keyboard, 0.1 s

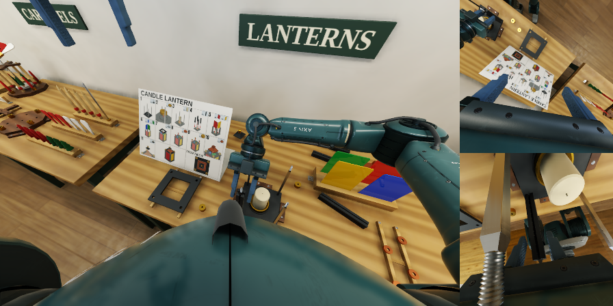R 34 425 208, -22 75 -62, 94 -1 -34, 40. L -250 73 354, 0 100 0, -100 0 0, 110. Base. Head 0 49. Camera 565, 0 75 66, 100 0 0

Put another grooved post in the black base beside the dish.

R> d2 r6 w5 z3
